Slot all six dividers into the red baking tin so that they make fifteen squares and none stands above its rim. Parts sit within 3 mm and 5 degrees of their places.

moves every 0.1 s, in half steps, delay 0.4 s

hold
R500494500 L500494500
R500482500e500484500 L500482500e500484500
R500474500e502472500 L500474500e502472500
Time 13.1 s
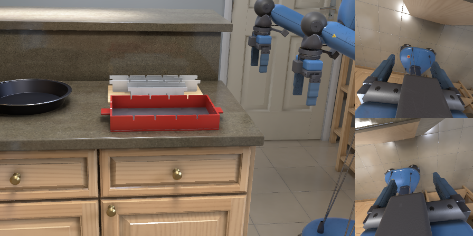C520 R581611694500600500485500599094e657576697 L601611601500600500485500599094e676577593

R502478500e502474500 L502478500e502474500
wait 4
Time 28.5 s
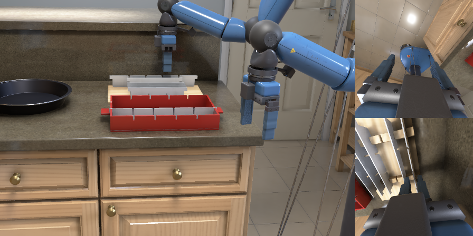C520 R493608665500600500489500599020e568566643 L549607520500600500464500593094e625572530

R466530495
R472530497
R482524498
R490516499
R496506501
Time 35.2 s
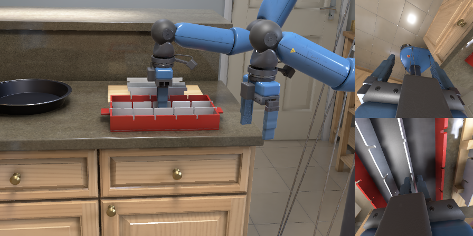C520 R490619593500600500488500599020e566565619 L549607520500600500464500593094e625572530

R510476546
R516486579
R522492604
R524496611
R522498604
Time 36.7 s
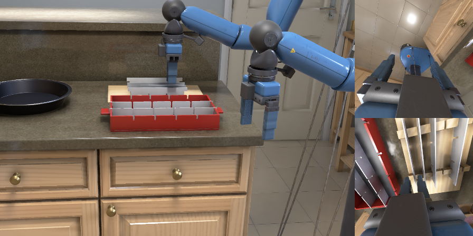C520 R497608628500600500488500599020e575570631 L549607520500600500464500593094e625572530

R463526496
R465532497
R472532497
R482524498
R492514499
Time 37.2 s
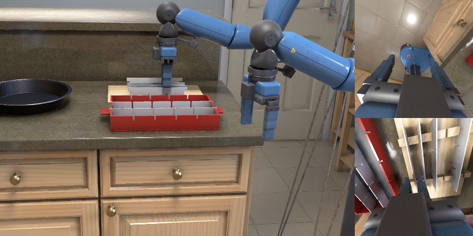C520 R492612628500600500488500599020e571568631 L549607520500600500464500593094e625572530

R496506499
hold
hold
R500500500500500500480
hold
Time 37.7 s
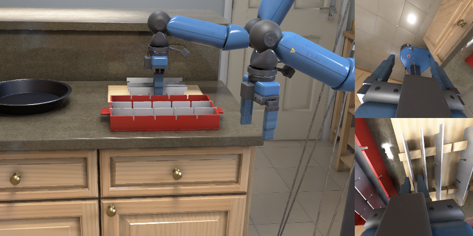C520 R486618627500600500488500599020e566566631 L549607520500600500464500593094e625572530

hold
hold
hold
hold
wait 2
R502486501
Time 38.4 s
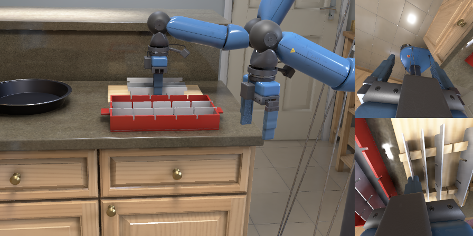C520 R486619627500600500488500599002e566566631 L549607520500600500464500593094e625572530

R502472501
R500460500
R499452497500498500500
R494454485500486500500
R489462471501470498500
R479474449501446498500
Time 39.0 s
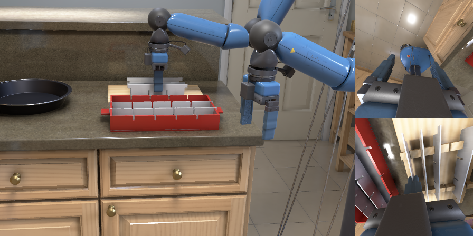C520 R486615627500600500488500599002e566566631 L549607520500600500464500593094e625572530

R472486427500426500500
R467494415500414500500
R465498410500408500500
R463498410499408502500
R464498412497408501500
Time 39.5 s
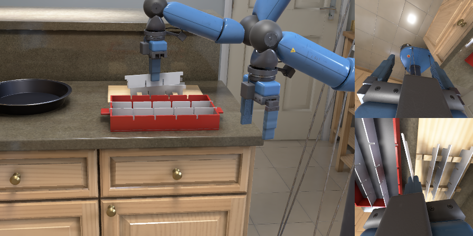C520 R483605620500600500465500594002e561563628 L549607520500600500464500593094e625572530

R468498420498414499500
R473498430500426500500
R480500447499446502500
R487502468499466502500
R494504485499482502500
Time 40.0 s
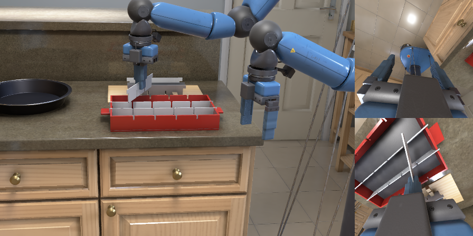C520 R472604593501600500403501525002e550555617 L549607520500600500464500593094e625572530

R499506497
R501504503
R501504503
R500502500
hold
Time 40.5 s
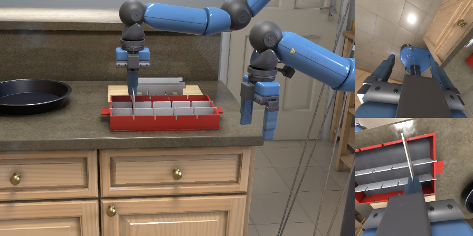C520 R468605583500600500401500488002e544548610 L549607520500600500464500593094e625572530

hold
hold
R500502500
R499510502
R499520502
R500526500
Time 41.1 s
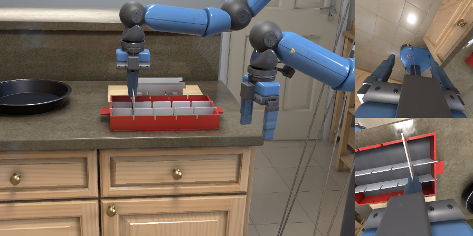C520 R468606583500600500401500488002e544548611 L549607520500600500464500593094e625572530

R500528500
R500530500
R500528500
R502526501
R502522501
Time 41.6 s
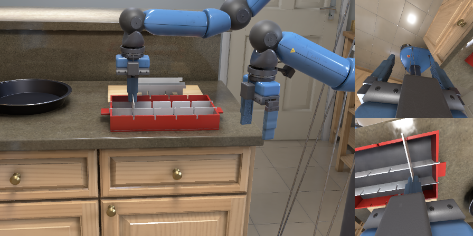C520 R468611583500600500401500488002e543548611 L549607520500600500464500593094e625572530

R502518501
R500508500
hold
hold
R500500500500500500518
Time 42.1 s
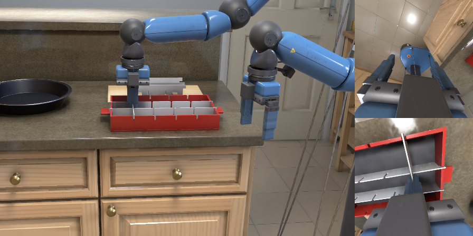C520 R468619583500600500401500488002e543547610 L549607520500600500464500593094e625572530

hold
hold
hold
hold
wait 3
R502484501
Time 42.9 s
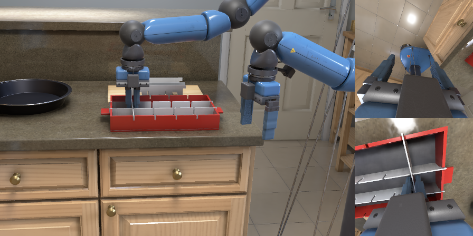C520 R468619583500600500401500488012e542547610 L549607520500600500464500593094e625572530

R500470500
R500460500
R503456503501504498500
R511464516501514498500
R520476536500530500500
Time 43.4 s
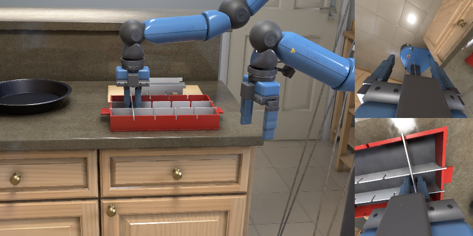C520 R468618583500600500401500488020e543547610 L549607520500600500464500593094e625572530

R533486564500554500500
R545490587500574500500
R555496601500586500500
R559500606500592500500
R559500608501594498500
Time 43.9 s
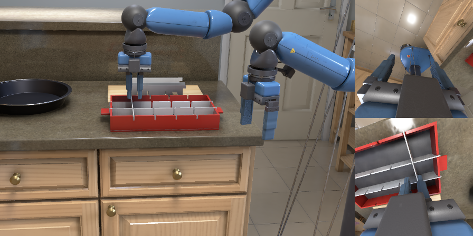C520 R470608587500600500400500500020e546551613 L549607520500600500464500593094e625572530

R557500608501594498500
R553502600500586500500
R547502585500574500500
R534502562501556498500
R522502541501536498500
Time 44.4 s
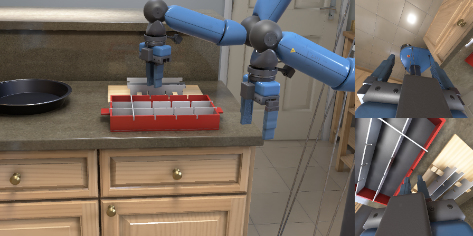C520 R483607611499600500425500566020e562564626 L549607520500600500464500593094e625572530

R510506520501516498500
R503508505
hold
hold
hold
